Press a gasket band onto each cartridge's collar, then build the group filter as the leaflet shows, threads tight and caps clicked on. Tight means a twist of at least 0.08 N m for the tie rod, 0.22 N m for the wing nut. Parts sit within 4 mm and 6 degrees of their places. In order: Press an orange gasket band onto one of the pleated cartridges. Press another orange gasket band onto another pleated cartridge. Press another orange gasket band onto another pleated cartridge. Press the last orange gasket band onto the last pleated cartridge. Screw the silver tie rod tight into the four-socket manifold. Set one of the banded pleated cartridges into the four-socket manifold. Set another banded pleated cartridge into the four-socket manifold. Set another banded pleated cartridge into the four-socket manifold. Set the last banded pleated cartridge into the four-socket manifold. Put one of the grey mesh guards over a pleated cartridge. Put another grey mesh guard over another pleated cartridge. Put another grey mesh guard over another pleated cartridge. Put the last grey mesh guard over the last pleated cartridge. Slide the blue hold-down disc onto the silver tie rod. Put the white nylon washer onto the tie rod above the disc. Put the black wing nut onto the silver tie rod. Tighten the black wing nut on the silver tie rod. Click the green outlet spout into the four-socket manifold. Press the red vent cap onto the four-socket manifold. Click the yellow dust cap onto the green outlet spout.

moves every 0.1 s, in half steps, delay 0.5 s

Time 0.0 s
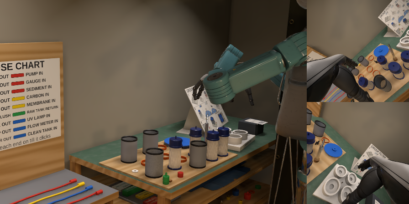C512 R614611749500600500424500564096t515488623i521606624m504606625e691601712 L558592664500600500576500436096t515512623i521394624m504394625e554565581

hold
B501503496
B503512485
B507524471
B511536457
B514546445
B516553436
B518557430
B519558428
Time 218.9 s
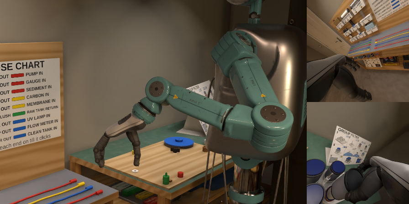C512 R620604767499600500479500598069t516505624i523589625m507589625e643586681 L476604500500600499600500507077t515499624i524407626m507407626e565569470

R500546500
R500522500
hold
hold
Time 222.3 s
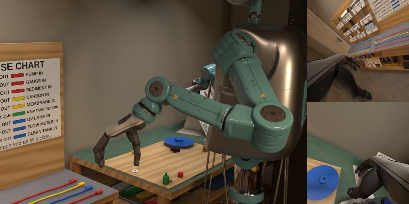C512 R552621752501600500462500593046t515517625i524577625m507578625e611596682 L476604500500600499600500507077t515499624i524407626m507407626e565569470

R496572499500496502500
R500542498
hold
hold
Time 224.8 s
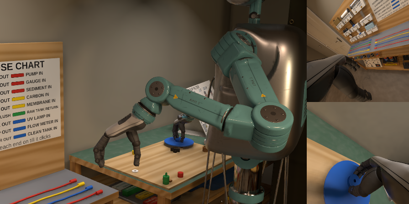C512 R536663749500600500454500589034t515520625i524569626m507569626e598599677 L476604500500600499600500507077t515499624i524407626m507407626e565569470

Rt501510498i499493499m500494499
Rt501511498m500495499
hold
R500486500500498500500
R500462500
R500434500500494500500
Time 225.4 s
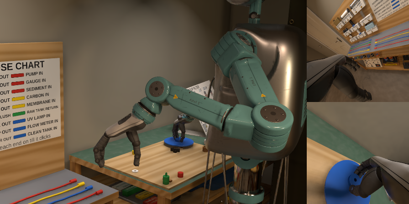C512 R536663748500600500454500589031t515524624i524571625m506570625e598599677 L476604500500600499600500507077t515499624i524407626m507407626e565569470

R500408500500490500500
R502392502500486500500t501513497m500494498
R507388503500484500500t501515497i499492498m500493498
R515390503500484500500t502517496i499491498m500492498
R526392507500484500500e537474539
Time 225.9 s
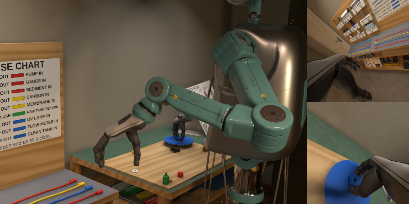C512 R536660748500600500453500588032t515523624i524570625m506570625e599599677 L476604500500600499600500507077t515499624i524407626m507407626e565569470

R543400509500484498500
R558408514498484498500
R574422519498484500500
R589438522500484500500
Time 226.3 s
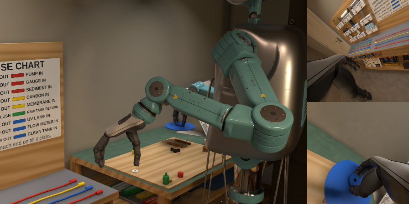C512 R536642749500600500447500585032t515523624i524570625m506570625e605597681 L476604500500600499600500507077t515499624i524407626m507407626e565569470

R599456521500486500500
R604472524498486500500
R606486526498484500500
R608494525500484498500
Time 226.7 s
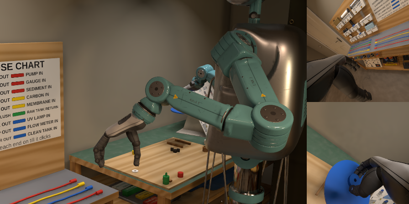C512 R545619750500600500437500577031t515524624i524570625m506570625e614592688 L476604500500600499600500507077t515499624i524407626m507407626e565569470

R610496525500486498500
R608498524500486500500
R603498522500486500500
R597498522500486498500
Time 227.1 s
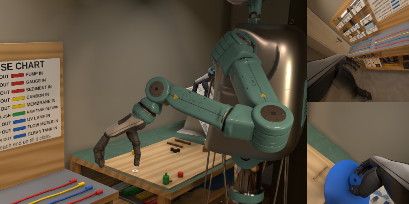C512 R564609755499600500428500570031t515524624i524570625m506570625e628587690 L476604500500600500600500507077t515499624i524407626m507407626e565569470

R578504518500488498500
R547514510500492498500
R521516504
hold
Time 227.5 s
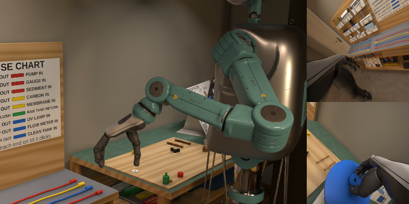C512 R584608759500600500422500562031t515524624i524570625m506570625e639583688 L476604500500600500600500507077t515499624i524407626m507407626e565569470

hold
R500500500
hold
hold
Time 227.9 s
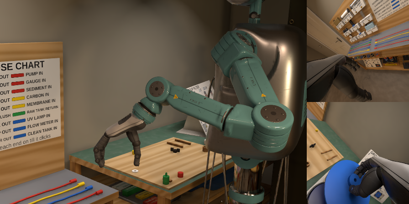C512 R603609763500600500416500554031t515524624i524570625m506570625e643580687 L476604500500600500600500507077t515499624i524407626m507407626e565569470

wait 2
R500508502
R500518502
R502522502
R502522500
R500530500
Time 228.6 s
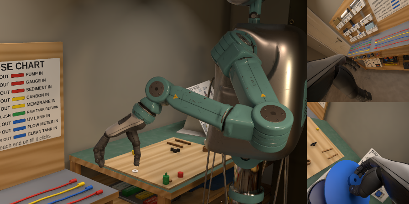C512 R604610763500600500416500554031t515524624i524570625m506570625e643580687 L476604500500600499600500507077t515499624i524407626m507407626e565569470

R500540500502498500500
R500542500
R500536500
R500520500
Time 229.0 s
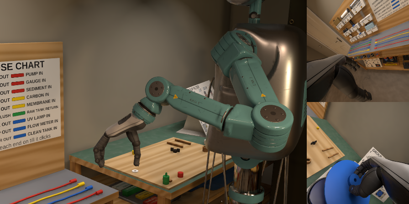C512 R604614764500600500416500554031t515524624i524570625m506570625e643581687 L476604500500600499600500507077t515499624i524407626m507407626e565569470

hold
R500502498
hold
R500502500
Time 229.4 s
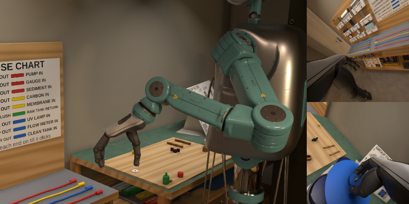C512 R604622764500600500416500554031t515524624i524570625m506570625e642583685 L476604500500600499600500507077t515499624i524407626m507407626e565569470

Rt501508498i499495499m500496498
R500500500t499500500i500499500m500499500
Rt500499500i500501500m500501500
Rt500499500i500502500m500502500
Rt500499500i500503500m500503500
Rt500498500i500503500m500503500
Rt500494500i500507500m500507500
Ri500508500
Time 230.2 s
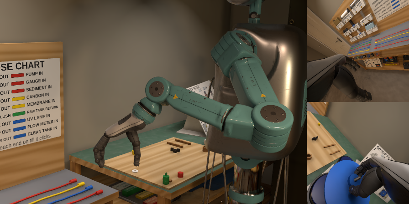C512 R604623764500600500416500554034t515521624i524571625m506571625e641584685 L476604500500600499600500507077t515499624i524407626m507407626e565569470

R500490500i500508500m500504500
R500472500i500503500
R500450500i500499500
R500432500i500497500
R498430500
R500444500
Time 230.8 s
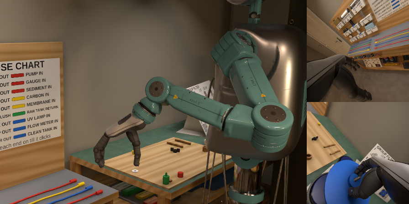C512 R604623764500600500416500554046t515517624i524578625m507577625e641584685 L476604500500600499600500507077t515499624i524407626m507407626e565569470

R500464500
hold
hold
hold
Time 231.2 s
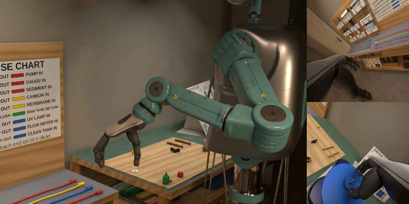C512 R604614764500600501416500554049t515515624i524580625m507579625e643581686 L476604500500600499600500507077t515499624i524407626m507407626e565569470

Rt501499500i500501500m500499500
Rt500493501i498508501m499491497
Rt500484501i495518501m498474480
Rt500477499i495522499m499468461
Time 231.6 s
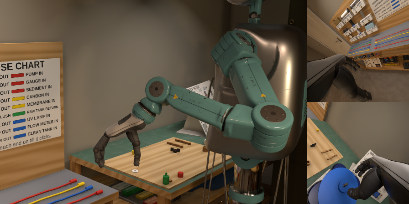C512 R604606764500600501416500554048t515515624i524579625m507579625e644579688 L476604500500600499600500507077t515499624i524407626m507407626e565569470

Rt501479498i494518497m501477456
Rt500487498
Ri497504499m501499488
Rm500499496
hold
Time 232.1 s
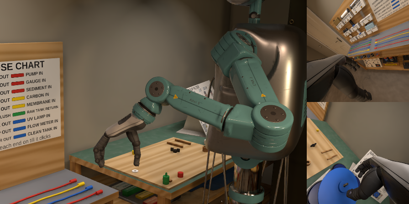C512 R604606764500600500416500554054t515508625i522588627m505567620e644579688 L476604500500600499600500507077t515499624i524407626m507407626e565569470

hold
R482506483t500505501i500495501m500500499
R461514463500498500500t500511501i500490501
R441524443500494500500t500513501i500488501
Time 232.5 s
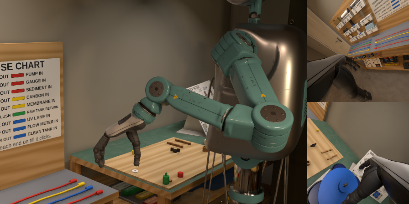C512 R604606764500600500416500554072t515488623i516605624m506544576e644579688 L476604500500600499600500507077t515499624i524407626m507407626e565569470

R428530432500492500500t500511499i499487495
R420532425500492502500t500510493i500487488e483540461
R418532424498492502500t500512486i501487483e479538462
R418532424498492500500t500511484i501489487e480534465
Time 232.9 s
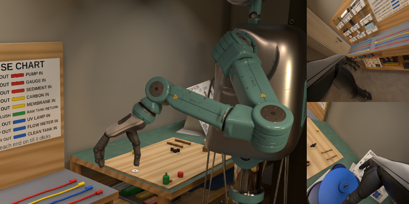C512 R604606764500600500416500554071t515488623i515605624m506543575e644579687 L476604500500600499600500507077t515499624i524407626m507407626e565569470

R420532425498492500500t501510488i500497494
R420532425500492502500t500505494i500497498
R420530425500492502500t500503498i500498500
R420530423500492500500i500499500
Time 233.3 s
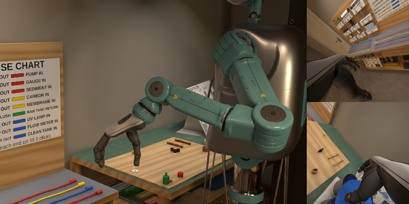C512 R589612749501600501413500550045t515505623i515585620m506543574e642587680 L476604500500600499600500508077t515499624i524407626m507407626e565569470

R420532423498492500500t500505499i500497499m500500499
R420532423498492500500t500501500i500499500m501500500e459528470
R420532425500492500500t501504499i501495499m500500498
R418530426500492502500t501499500i500500501m500500501
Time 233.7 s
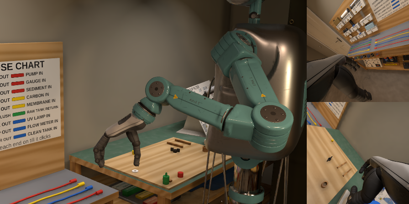C512 R574618736500600500411500545028t516517607i516577608m506543574e638593673 L476604500500600499600500508077t515499624i524407626m507407626e565569470

R418530424500492502500
R420532423500492500500m500500501
R420532425500494500500i500501500
R420532425500494500500e452514478
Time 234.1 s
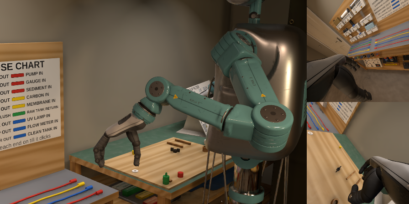C512 R557625720500600500409500540023t516520606i516574607m506543574e631598668 L476604500500600499600500507077t515499624i524407626m507407626e565569470

R420532423498492502500e456510487
R420532423498492502500e456506497
R420530425500492500500e453502502
R420530425500492500500e450498513
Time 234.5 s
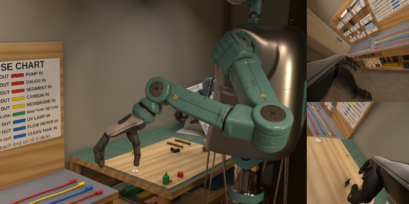C512 R538632702500600500406500535023t517520606i517573608m506543574e621603662 L476604500500600499600500507077t515499624i524407626m507407626e565569470

R420532423500492500500e447494518
R420532425500492502500e442494515
R420530423498492502500e434490515
R420532423498492500500e428486518
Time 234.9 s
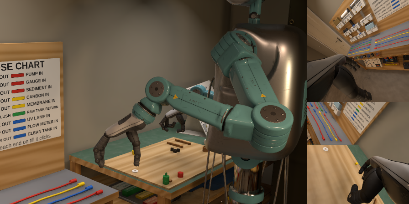C512 R523638688500600500405500530023t517520606i517574608m506543574e611606659 L476604500500600499600500508077t515499624i524407626m507407626e565569470

R420532425498492500500e421478515
R428538434498494502500e424480500
R438542442498494502500e434484478
R461548461e455492471
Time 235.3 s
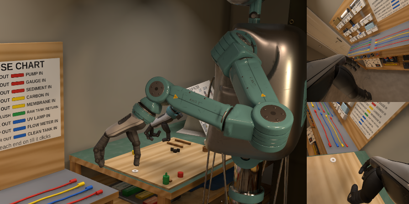C512 R504645670501600501403500524024t517520606i517574608m506543574e599605661 L476604500500600499600500507077t515499624i524407626m507407626e565569470

R482548482e475496479
R495534495500500500500
hold
hold
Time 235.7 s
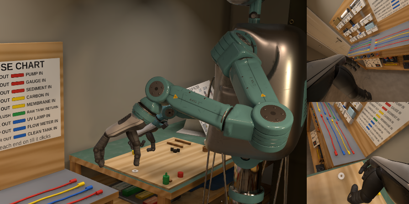C512 R488652655500600500402500519024t517520606i517574608m506543574e583601663 L476604500500600499600500507077t515499624i524407626m507407626e565569470

hold
hold
R501524504
R501546504
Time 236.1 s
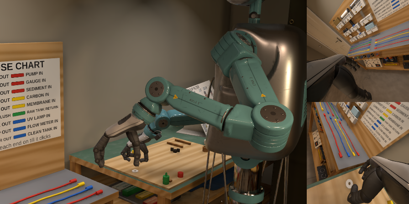C512 R482661650500600500402500517024t517520606i517574608m506543574e576600659 L476604500500600499600500507077t515499624i524407626m507407626e565569470

R500556502
R500548500
R500530500
R500510500
hold
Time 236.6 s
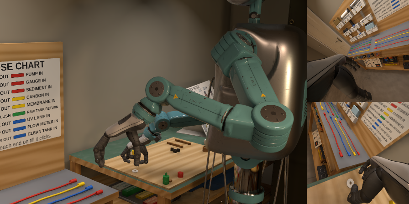C512 R482665650500600500402500517024t517520606i517574608m506543574e576600658 L476604500500600499600500507077t515499624i524407626m507407626e565569470

Rt500502500i500498501
Rt501507500i501492501
Rt501511500i501489501
Rt500511500i501488500
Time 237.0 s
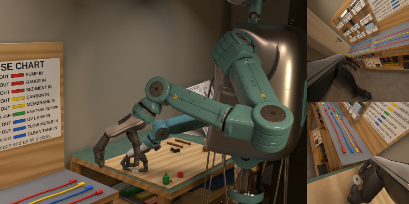C512 R482672650500600500402500517023t517520606i517573607m506543574e573599656 L476604500500600499600500507077t515499624i524407626m507407626e565569470

Rt500508500i500495500
Rt499498500i500499499
Rt500497498i501497498m500500498
Ri501496498m500500497
Rt501501499i501495499m500500497
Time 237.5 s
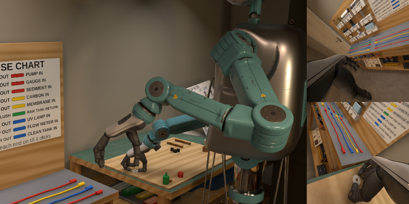C512 R482672650500600500402500518015t518526606i517567608m506543574e573599656 L476604500500600499600500507077t515499624i524407626m507407626e565569470

Rm500500497
Rt500503500i500497500m500500497
Rt500501499m500500497
Rt500501499m500500497
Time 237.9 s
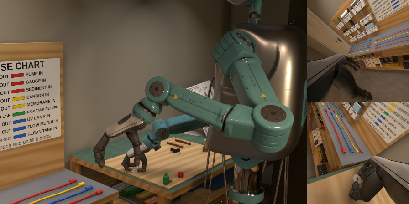C512 R482672650500600500402500518011t517528607i517565608m506543574e573599656 L476604500500600499600500507077t515499624i524407626m507407626e565569470

Rm500500497
R502490502500502500500
R502466502500506500500m500501498
R511444512500512500500
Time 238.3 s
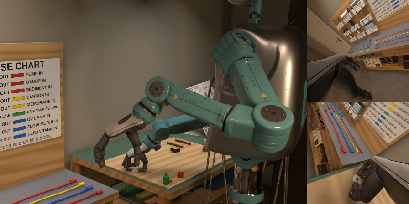C512 R482672650500600500402500517012t517527606i518564607m506544570e573599656 L477604500500600499600500507077t515499624i524407626m507407626e565569470

R531440528500520500500t500503499i501495499
R552446550500528500500e559514534
R567458563500532500500e566510547
R575466572500534500500e573510533
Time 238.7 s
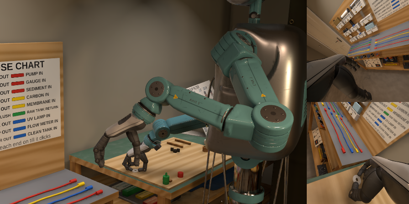C512 R482671650500600500402500518012t517526606i518563608m506544566e574599656 L476604500500600499600500507077t515499624i524407626m507407626e565569470

R580470575500534498500e575510516
R580470577500534498500
R580470577502534498500
R580468577502536500500
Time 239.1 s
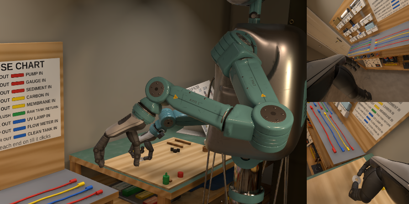C512 R490659657499600500406499534012t518527607i518564609m506545565e583602660 L476604500500600500600500507077t515499624i524407626m507407626e565569470

R580468575500536500500
R580470575500534498500
R580470575502534498500
R580470575502534500500e555486519
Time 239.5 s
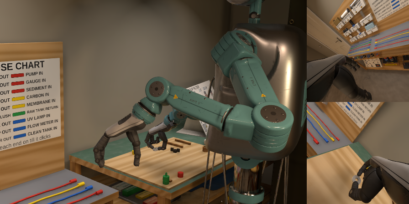C512 R506653673500600499417500555012t518527607i518564609m506545565e598604665 L476604500500600500600500507077t515499624i524407626m507407626e565569470

R580468575500534500500
R580468575500532498500
R579468573500528498500
R579470573502520500500
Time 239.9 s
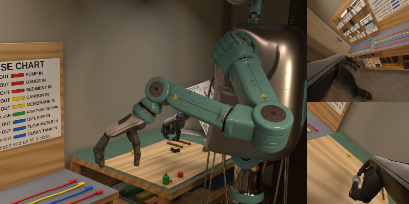C512 R523646688500600500433500574012t518527607i518564609m506545565e612603668 L476604500500600500600500507077t515499624i524407626m507407626e565569470

R580470575502514500500
R580470575500510498500
R578468575500508498500e557456528
R578468575500508500500e557454524
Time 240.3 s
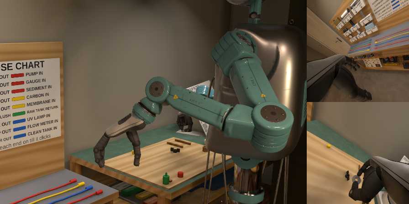C512 R540639704500600500452500588012t518527607i518564609m506545565e623600672 L476604500500600500600500507077t515499624i524407626m507407626e565569470

R580468575502510500500
R579468573502510500500
R579468573500508498500
R580468575500508498500
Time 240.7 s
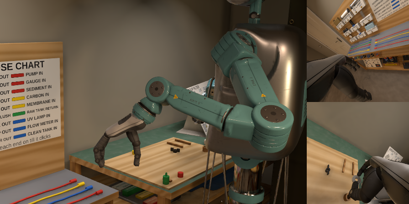C512 R556633719500600500461500592012t518527607i518564609m506545565e635593676 L476604500500600500600500507077t515499624i524407626m507407626e565569470

R578470575500508500500
R580470575502510500500
R580468575502510500500e523468509
R575468572502508500500
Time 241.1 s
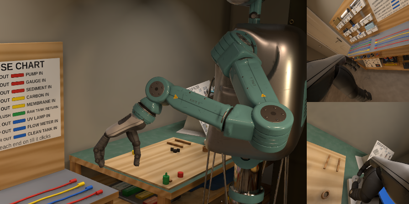C512 R573626735500600500467500594012t518527607i518564609m506545565e646585679 L476604500500600500600500507077t515499624i524407626m507407626e565569470

R570472567500508498500
R556484549500506498500t500501499i501494497
R533502530500504500500
R515512513
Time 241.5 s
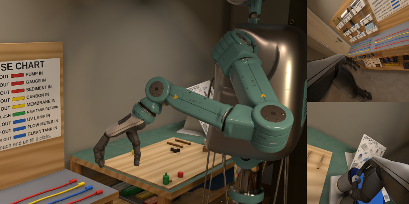C512 R588620748500600500472500596012t518527607i518564609m506545565e652578680 L476604500500600500600500507077t515499624i524407626m507407626e565569470

R505508505502502500500
hold
hold
hold
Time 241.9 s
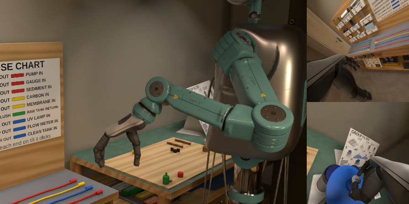C512 R603615762500600500478500597012t518527607i518563609m506545565e655573683 L476604500500600499600500507077t515499624i524407626m507407626e565569470

hold
hold
hold
R502502502498500509500
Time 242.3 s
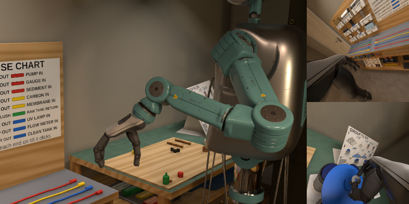C512 R604616764500600500479500598012t518527607i518563609m506545565e655573683 L476604500500600499600500507077t515499624i524407626m507407626e565569470

R505508503495500524500
R505512505494500530500
R503510503495500524500
R502510502497500515500
R500512502498500509500
R500514500
R500512500
